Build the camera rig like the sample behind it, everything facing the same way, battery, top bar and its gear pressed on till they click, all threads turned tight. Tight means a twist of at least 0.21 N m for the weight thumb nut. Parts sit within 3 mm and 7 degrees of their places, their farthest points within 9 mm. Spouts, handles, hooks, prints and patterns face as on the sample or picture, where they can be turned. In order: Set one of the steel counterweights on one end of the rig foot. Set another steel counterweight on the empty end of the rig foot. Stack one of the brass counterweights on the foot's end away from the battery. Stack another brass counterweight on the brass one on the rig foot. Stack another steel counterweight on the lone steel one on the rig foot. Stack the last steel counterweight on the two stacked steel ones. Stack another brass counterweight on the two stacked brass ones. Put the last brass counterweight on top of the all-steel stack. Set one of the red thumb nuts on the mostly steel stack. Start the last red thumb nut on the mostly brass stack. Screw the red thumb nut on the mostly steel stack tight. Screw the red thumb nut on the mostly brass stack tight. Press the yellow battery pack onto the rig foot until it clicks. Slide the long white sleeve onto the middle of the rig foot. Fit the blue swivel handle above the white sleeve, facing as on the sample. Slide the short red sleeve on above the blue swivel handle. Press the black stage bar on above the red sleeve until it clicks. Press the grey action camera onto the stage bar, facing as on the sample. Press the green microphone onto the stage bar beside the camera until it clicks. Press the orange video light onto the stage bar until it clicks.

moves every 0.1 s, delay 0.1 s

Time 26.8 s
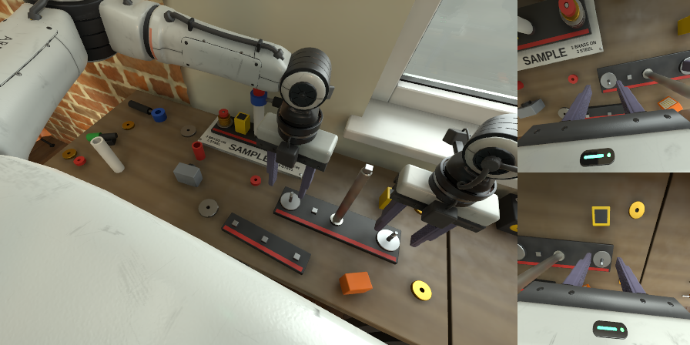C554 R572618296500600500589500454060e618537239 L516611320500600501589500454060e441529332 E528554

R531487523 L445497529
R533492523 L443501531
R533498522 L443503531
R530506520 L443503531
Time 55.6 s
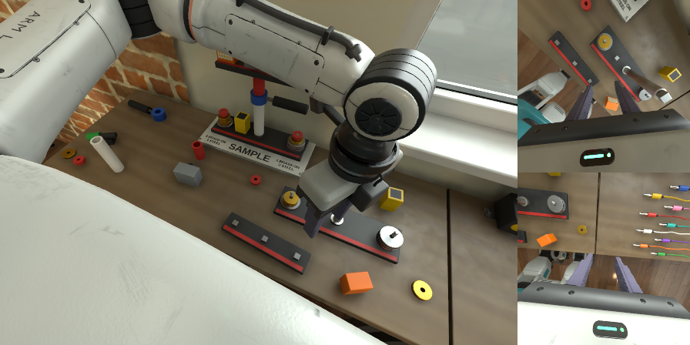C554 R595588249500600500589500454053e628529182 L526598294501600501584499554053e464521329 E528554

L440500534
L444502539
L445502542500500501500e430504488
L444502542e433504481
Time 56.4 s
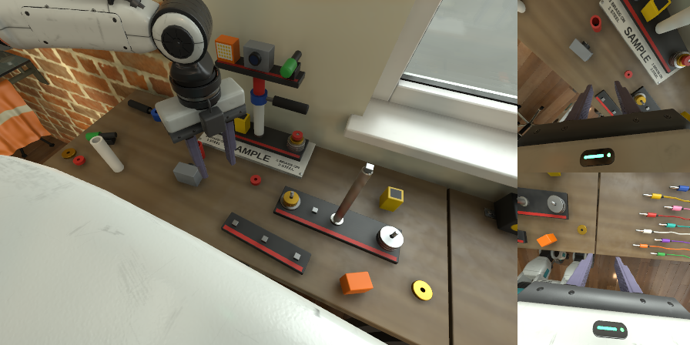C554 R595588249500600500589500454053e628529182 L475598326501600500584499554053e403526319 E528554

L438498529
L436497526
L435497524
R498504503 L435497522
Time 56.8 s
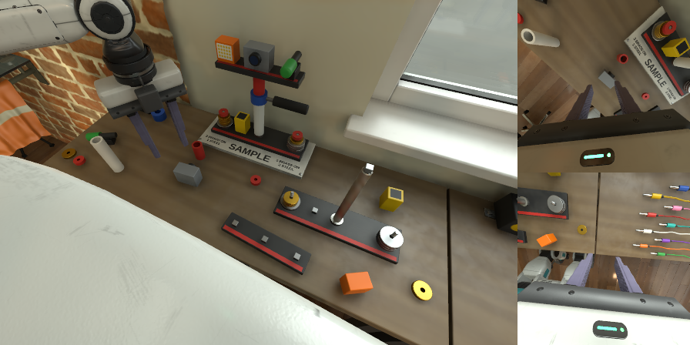C554 R595588249500600500589500454053e628529182 L448597338501600500584499554053e384530302 E528554

R496508506 L434497520
R494513510 L433498519
R491518514 L433500518e490509475
R488524518 L434502518
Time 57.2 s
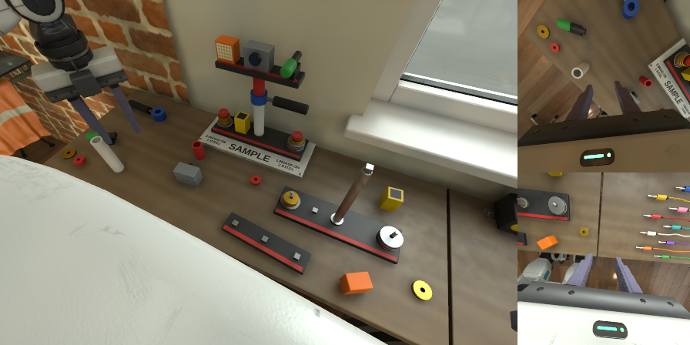C554 R593592253500600500589500454053e628529186 L419595346501600500584499554053e375534287 E528554

R486528522 L434505517
R484530524e502505535 L434509516
R484531523e500506535 L435513515e499503495
R486529521 L438521513
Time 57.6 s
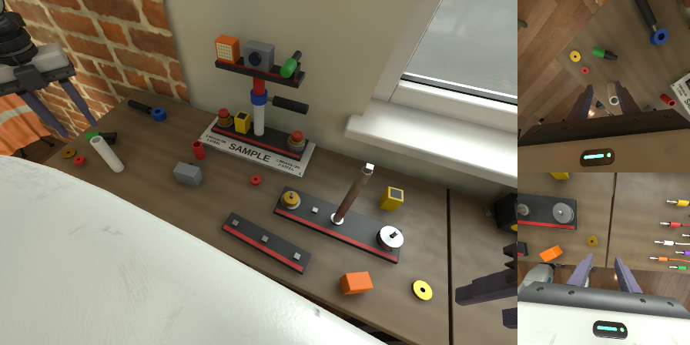C554 R587603261500600500589500454053e630532199 L394597352501600500584499554053e372535280 E528554

R487526519 L443529512
R490522515 L457535509
R493519510 L472537506
R496515506 L485532504
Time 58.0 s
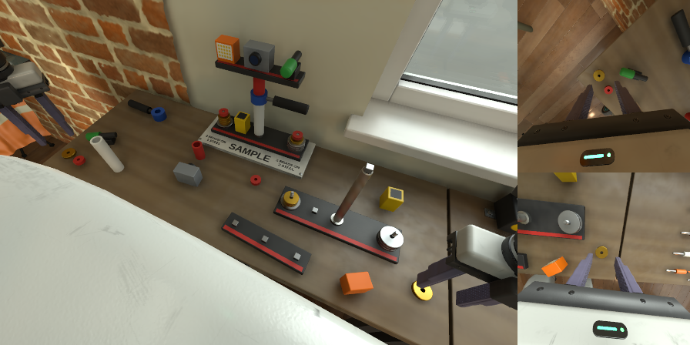C554 R581616269500600500589500454053e628536212 L369611357501600499584500554053e373536282 E528554

R498511503 L493524502
L498513501
R500501500
hold
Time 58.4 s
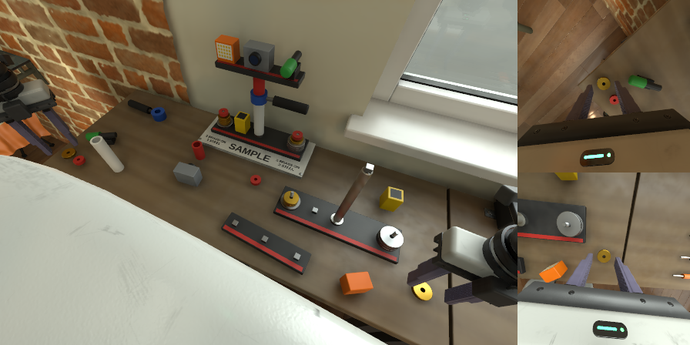C554 R580620271500600500589500454053e628539214 L366620357500600500584500554053e374535285 E528554

hold
R500505500 L500505501
R500511500 L500511501
R500514500 L500514500
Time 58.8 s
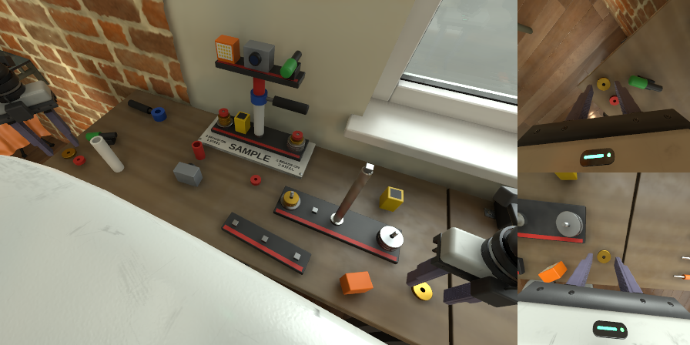C554 R581621271500600500589500454053e628539214 L366621358500600500584500554053e374535285 E528554

R500513500 L500513500
R501509500 L500509500
R500505500500500500460 L500505500500500500460
R500502500500500500460 L500502500500500500460
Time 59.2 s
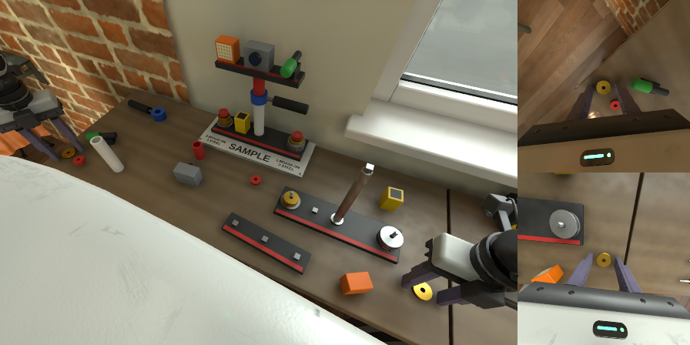C554 R581626271500600500589500454053e627541214 L366626357500600500584500554053e374535287 E528554

R500500500500500500460 L500500500500500500460
L500500500500500500460
R500500500500500500465
hold
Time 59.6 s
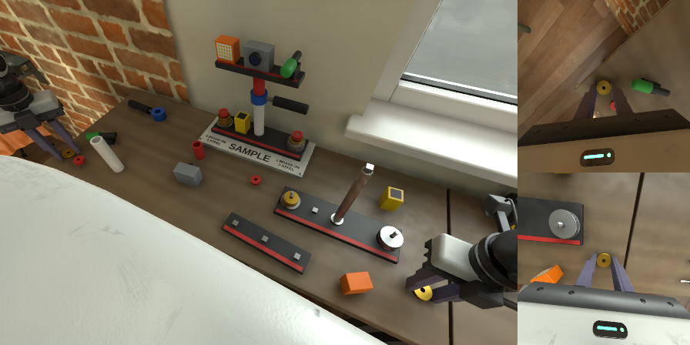C554 R581627271500600500589500454035e627542215 L366627358500600500584500554035e375535287 E528554

R500499500 L500498500
R500495500 L500490500
R499490502 L502481500
R496486505 L511473501
R494482510 L522469503
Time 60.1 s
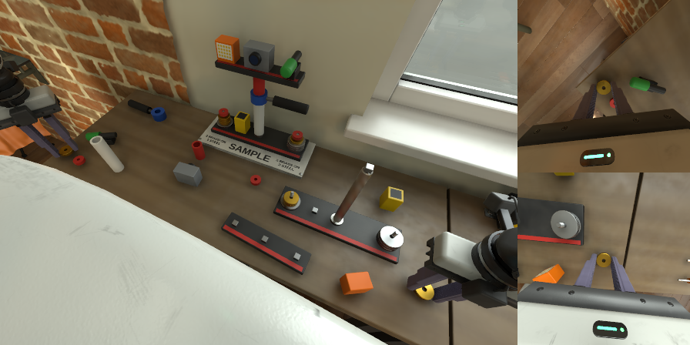C554 R581624271500600500589500454035e627541215 L366622357500600500584500554035e374535285 E528554

R492477515 L539472504
R490474519 L554479504
R489475524e493488525 L562486504
R489479527e490488527 L564491502e508499514
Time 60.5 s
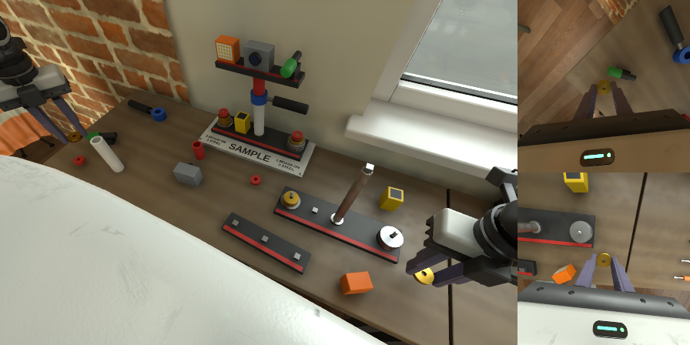C554 R577615277500600500589500454035e626537221 L382610359499600500584500554035e374535285 E528554

R489486528 L565494500e508499517
R491492527 L565496497
R493498523 L565498492
R494502519 L565499489
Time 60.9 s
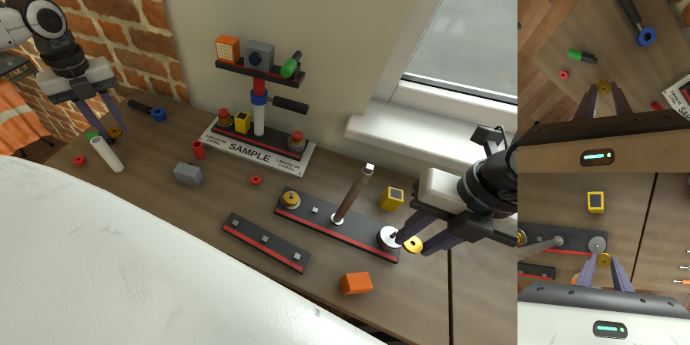C554 R572608289500600500589500454035e621534233 L411607359499600500584501554035e377533292 E528554

R496505512 L564500485
R498506507 L563500481
Re499502503 L562500478e520492524
L560501476
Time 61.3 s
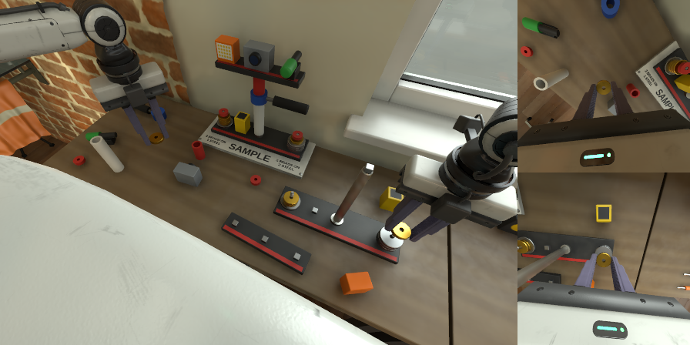C554 R570610295500600500589500454035e619535238 L439607353499600500584501554035e384532303 E528554

L559501475
L559501473
R500500500 L560500473e538493529
L560500473e545493529
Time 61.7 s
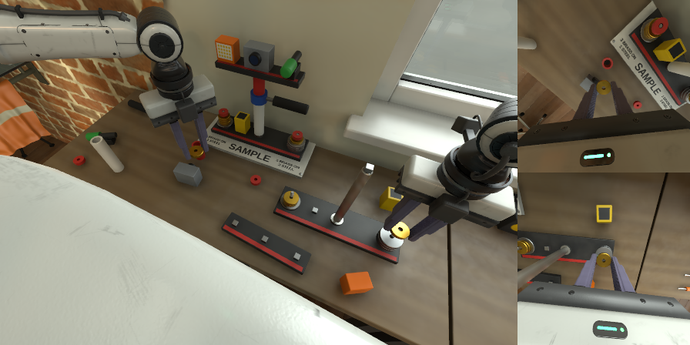C554 R570610295500600500589500454035e619535238 L465608342499600500584501554035e397529315 E528554

L560500473e548493526
L559500474
L558499475
L557500475
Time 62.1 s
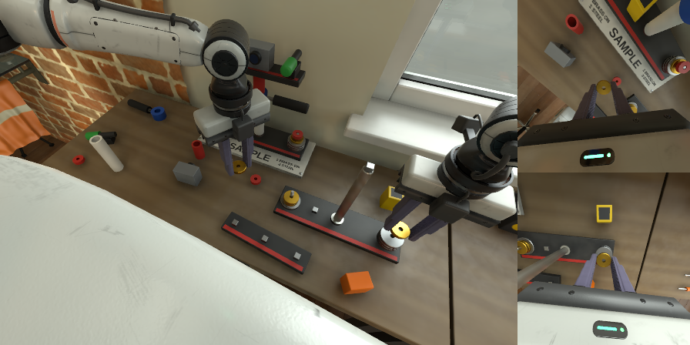C554 R570610295500600500589500454035e619535238 L492607330499600500584501554035e419525327 E528554

L551502477
L543503482e543501505
L530504487e530501502
L519505492e519501500
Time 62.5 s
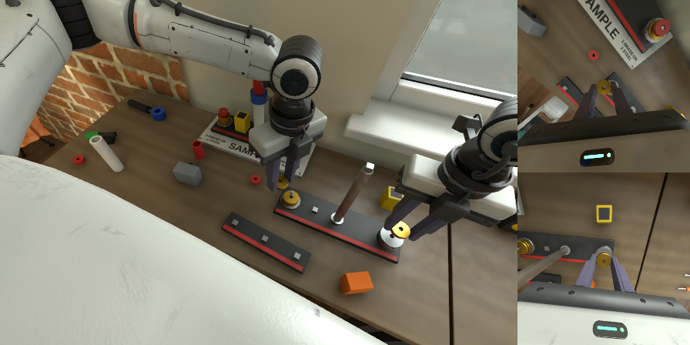C554 R570610295500600500589500454035e619535238 L514609320499600500584501554035e442527332 E528554

L508505497
L503500500
R500499500 L500499500
hold
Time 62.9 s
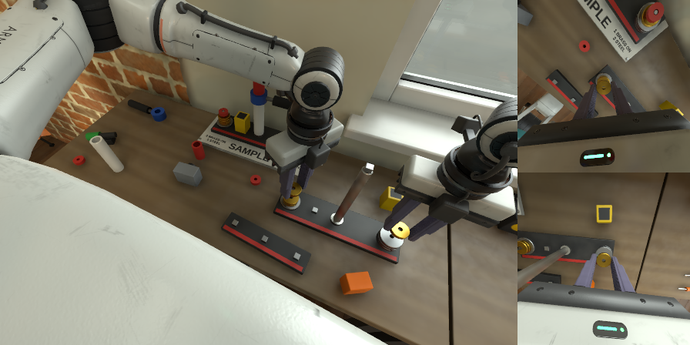C554 R570610295500600500589500454035e619535238 L520610318500600500584500554035e447527332 E528554

hold
hold
R500501500 L500502500
R500503500 L500503500
R500506500 L500505500
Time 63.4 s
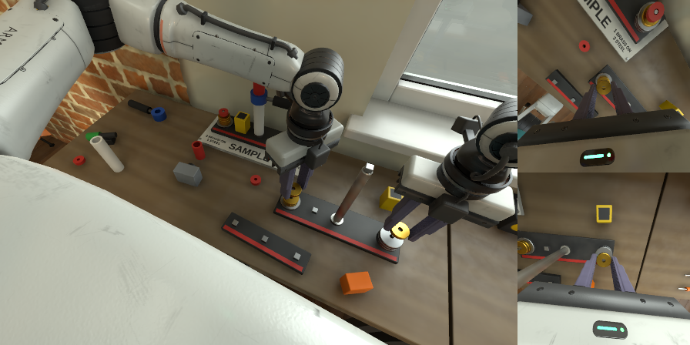C554 R570610295500600500589500454035e619535238 L519610318500600500584500554035e447527332 E528554

R500507499 L500507500
R500507500 L500508500
R500507500 L499507500
R500505500 L499504500
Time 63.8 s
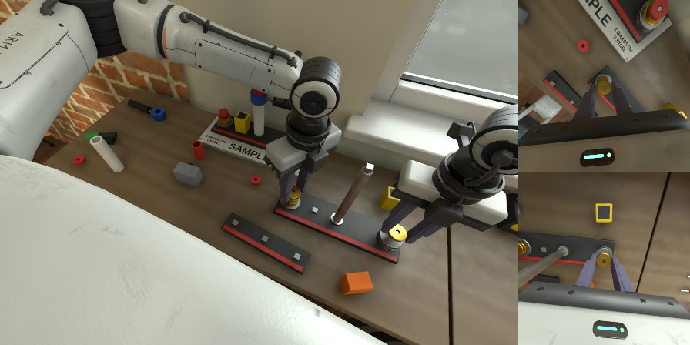C554 R570614295500600500589500454035e619537238 L519614318500600500584500554035e448529332 E528554

hold
hold
R500501500 L500502500
R500503500 L500504500
R500505500 L500505500
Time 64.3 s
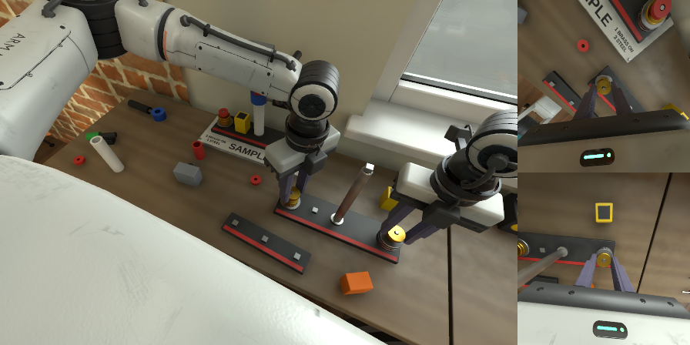C554 R570615295500600500589500454035e619537238 L519615318500600500584500554035e448529332 E528554

R500505500 L500504500
R500504500 L500506500
R500504501500500500513 L500507500500500500513
hold
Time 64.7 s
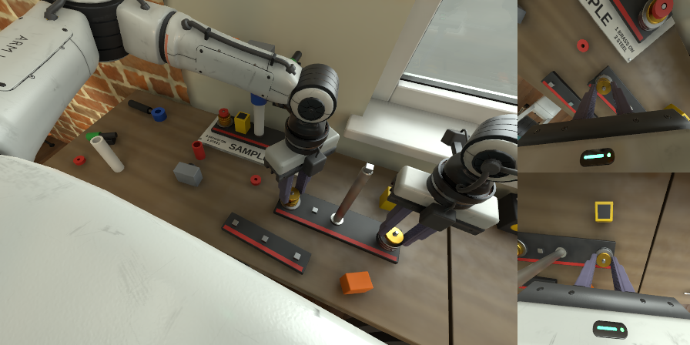C554 R571617295500600500589500454035e618539238 L519616319500600500584500554035e448530332 E528554

hold
hold
hold
L501502500
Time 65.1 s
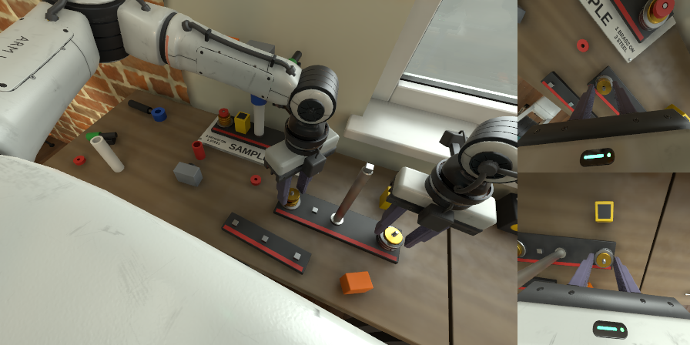C554 R570617295500600500589500454048e618539238 L519617318500600500584500554048e448531332 E528554

R500498499 L500499500
R501492499 L500494500
R503484499 L499488501
R512477495 L496486504
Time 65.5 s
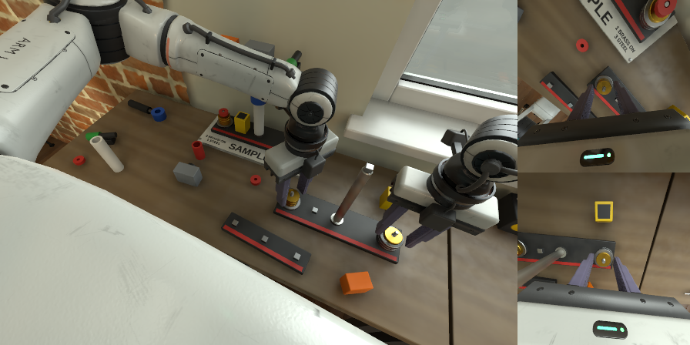C554 R571616295500600500589500454048e618538238 L519617318500600500584500554048e448530332 E528554

R523473490499500500494 L491487508
R535470485 L482491515
R543467480 L475494521500500500497e473493498
R547468476500500500500e515486456 L471500524
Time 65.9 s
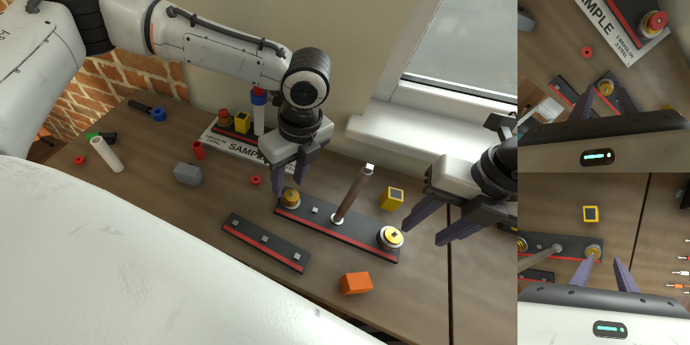C554 R580604291500600500589500454048e623533230 L515611322500600500584500554048e442528332 E528554

R548471474e512487455 L470507524
R543477476e508492461 L473513520
R536484480e504495471 L478516515
R527488486 L486514509
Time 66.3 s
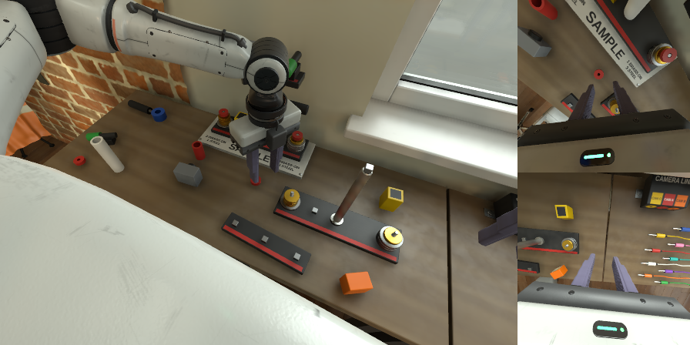C554 R600592280500600500589501454042e629528210 L502614332500600500584500554045e430528330 E528554

R518492491 L492511504
R510496496 L497506502
hold
hold
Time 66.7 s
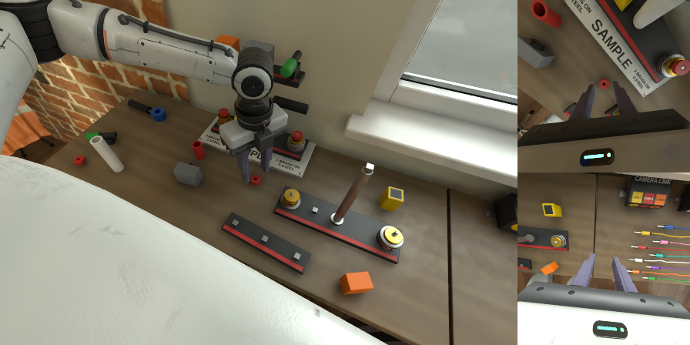C554 R609588276500600500589500454042e629527204 L498618335500600500584500554045e426530330 E528554

hold
L501506500
L501513500
L500516500
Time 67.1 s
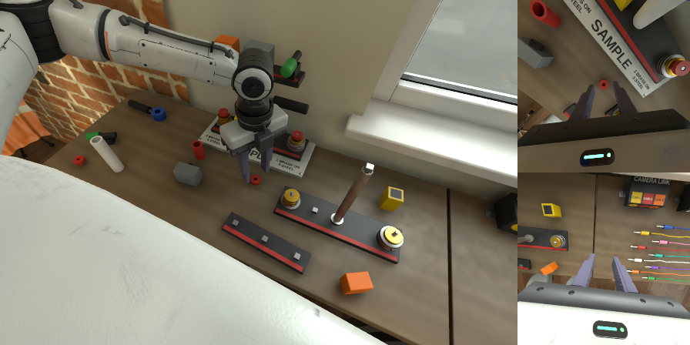C554 R609588276500600500589500454042e629527204 L498619335500600500584500554045e426530330 E528554

L500515500
L500510500
L500505500500499500460
L500502500500499500460
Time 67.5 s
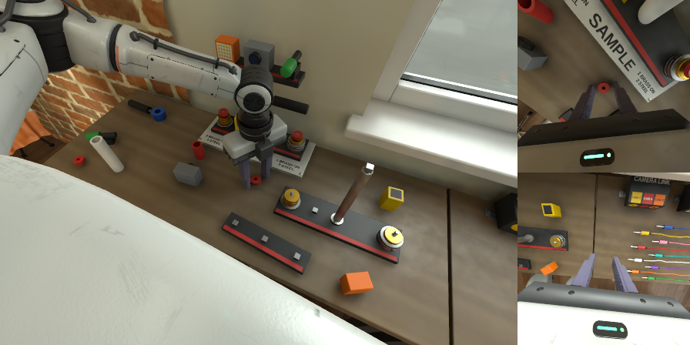C554 R609588276500600500589500454042e629527204 L498625335500600500584500554045e428533330 E528554

L500501500500500500460
hold
L500500500500500500474
hold
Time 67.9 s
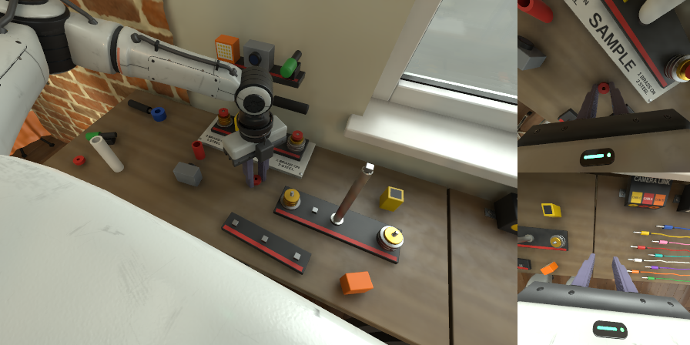C554 R609588276500600500589500454042e629527204 L498626335500600500584500554026e428533330 E528554

L501499500
L505493498
L512486496500501500500
L526479492
L539474488500501500500
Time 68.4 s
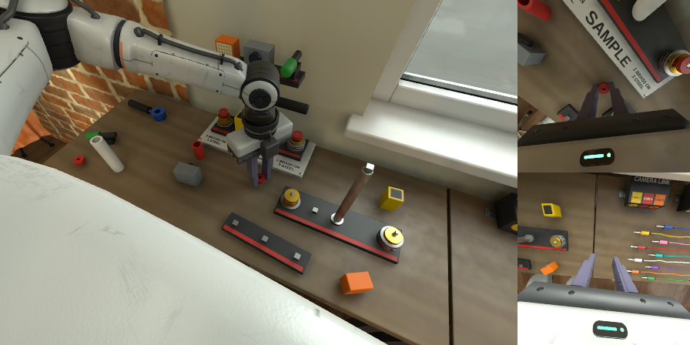C554 R609588276500600500589500454042e629527204 L502622333500600500584500554026e430532330 E528554

L549472486500502500500
L555472487500503500500e552487500
L559475489500503500500
L560478489500503499500
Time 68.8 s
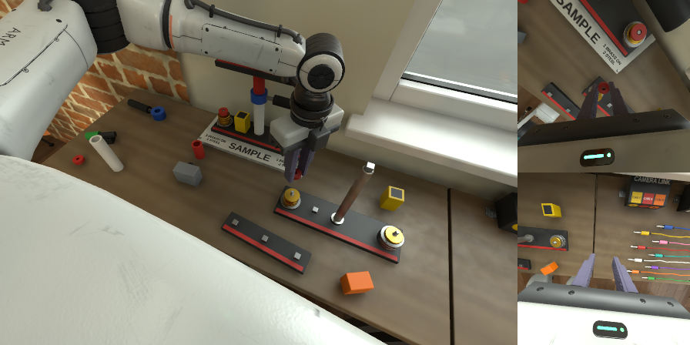C554 R609587276500600500589500454042e629526204 L525609328499600500586501551026e448527332 E528554

L560481485500503499500
L558484480500503499500e555495483
L554487470501503499500e552495479
L548489460501503499500e547496476
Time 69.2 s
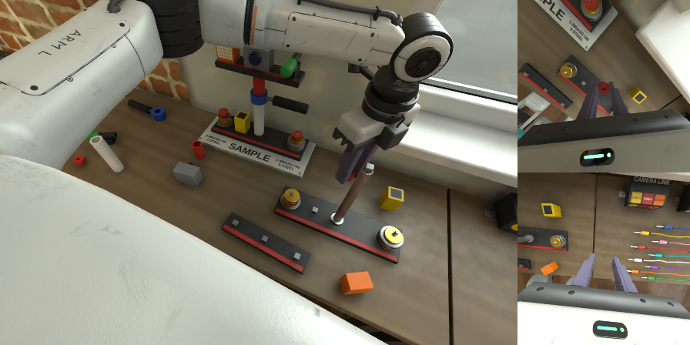C554 R609588276500600500589500454042e629527204 L550602320499600499588501547026e473526326 E528554

L540495454e541498475
L533500454500502499500
L524512461500502499500
L515522472
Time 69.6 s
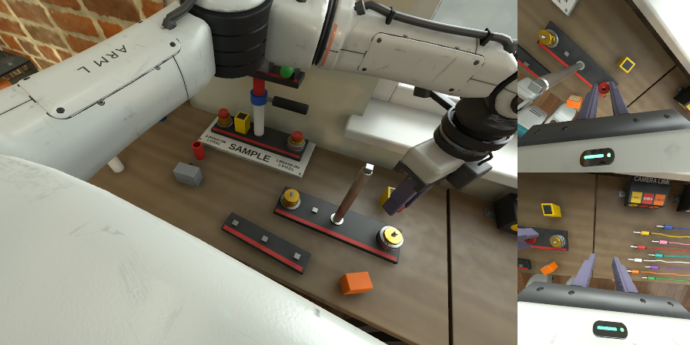C554 R609588276500600500589500454042e629527204 L567601301500600500590500544026e493525315 E528554

L508523485500501500500
L503519494
L501511499
L500504500
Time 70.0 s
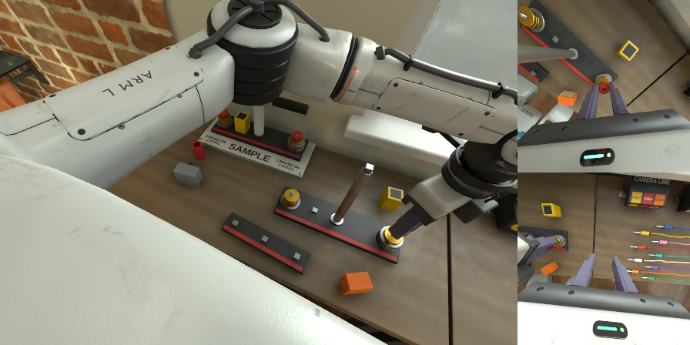C554 R609588276500600500589500454042e629527204 L570610295499600501590500543026e498530311 E528554

hold
hold
L500501500499500499500
L500502500
L500505500
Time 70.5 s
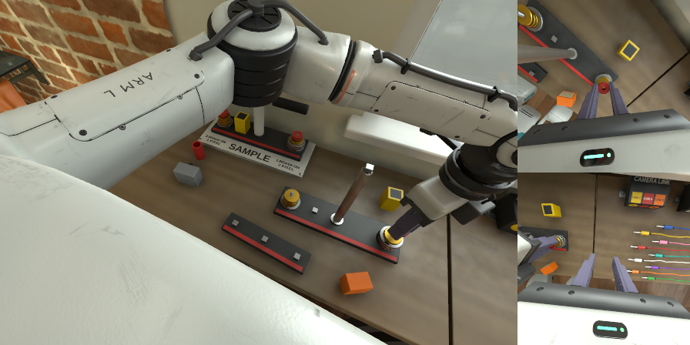C554 R609588276500600500589500454042e629527204 L570610295500600500590500543026e498531311 E528554

L500507501
L500508501
L500509500
hold
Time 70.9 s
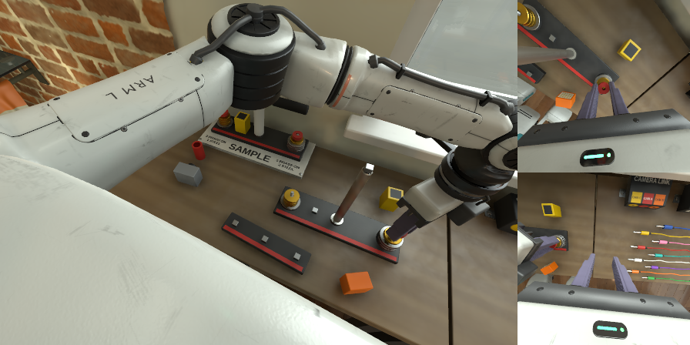C554 R609588276500600500589500454042e629527204 L571612295500600500590500543026e498533311 E528554

L500502500
hold
hold
L500501500500500500514
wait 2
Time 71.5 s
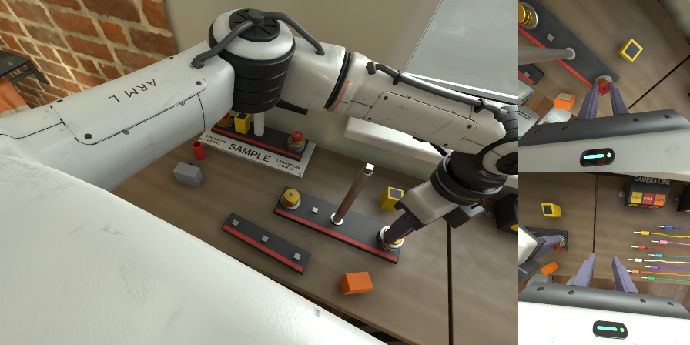C554 R609588276500600500589500454042e629527204 L570614295500600500590500543026e498534311 E528554

hold
hold
hold
L500495500
L500487501
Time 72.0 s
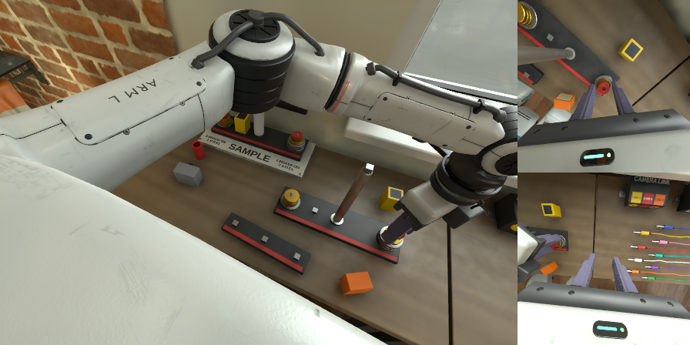C554 R609588276500600500589500454042e629527204 L570614295500600500590500543040e498534311 E528554

L500481507500500500505e500488501
L500480517e496487503
L494480531e489487509
L482481543e477490518
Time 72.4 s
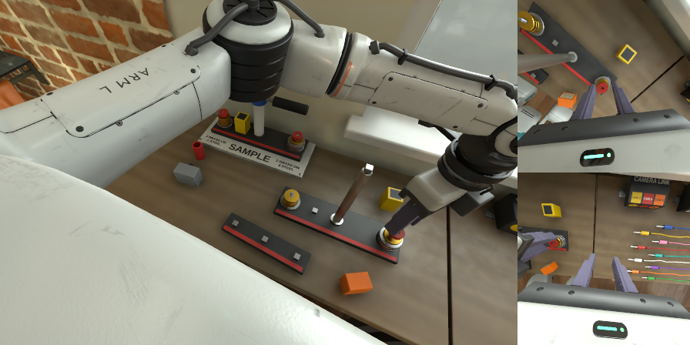C554 R609588276500600500589500454042e629527204 L570607299500600500590500543045e497529312 E528554

L468482547500499500500e466490525
L456485543e455490528
L447487537500499500500e448489527
L442489531500498501500
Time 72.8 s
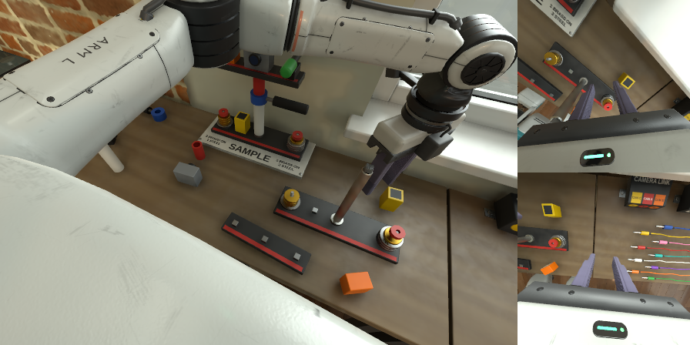C554 R609588276500600500589500454042e629527204 L557599317501600500590499544045e482524322 E528554

L440490526
L438492523500499501500
L437493521e438496508
L436493520500499501500e438495502
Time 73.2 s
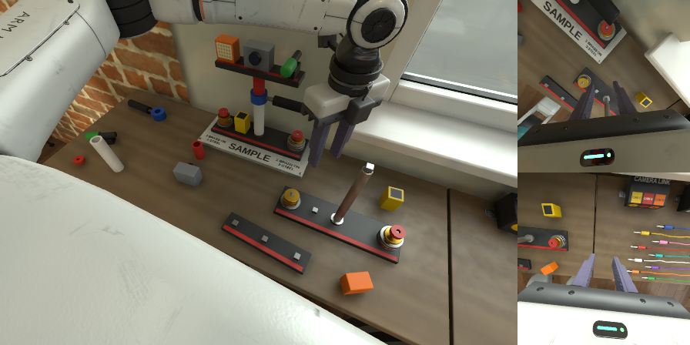C554 R609588276500600500589500454042e629527204 L531595329501600500589499546045e455521331 E528554

L436494518e438496496
L435495516499498501500
R500500500 L435495515
L435496515500499501500
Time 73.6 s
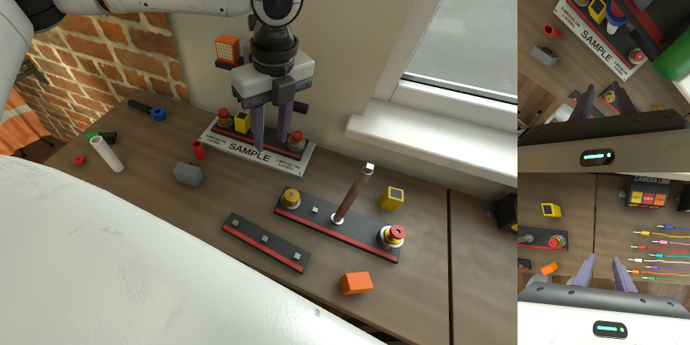C554 R609588276500600500589500454042e629527204 L503592337501600500588499547045e427520329 E528554

L434497514500499501500
L434497513
L434498512500499501500e453506469
L434499512500498501500
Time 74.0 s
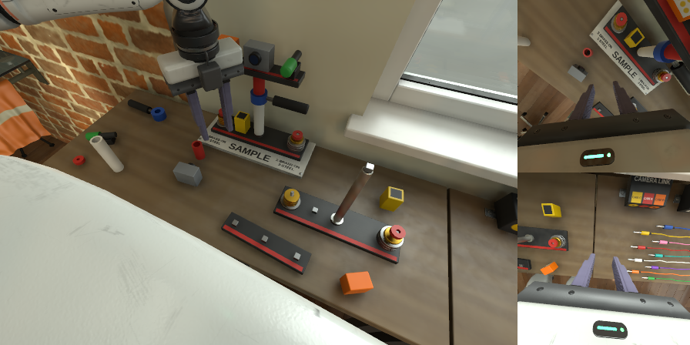C554 R609588276500600500589500454042e629527204 L477590343501600500587499548045e402524318 E528554

R497501501 L434500511
R492503503 L434501510500499501500
R485505506 L434503508500498502500
R478507509 L434504508
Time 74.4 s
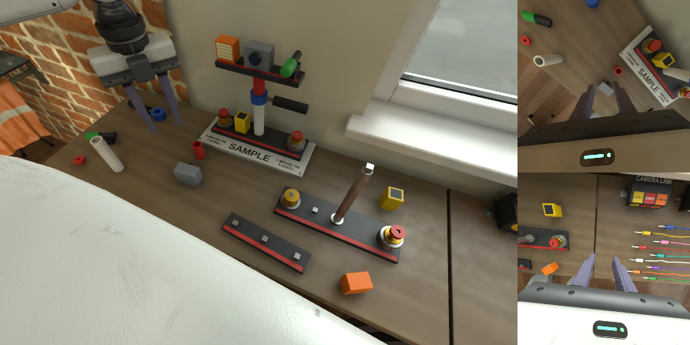C554 R607588276500600500589500454042e629527205 L445590348501600500587499550045e384529302 E528554

R471509513 L434507507500499501500
R464512516 L433509505
R461514519 L434512504500499501500
R460515521 L436516503500498501500e490508474
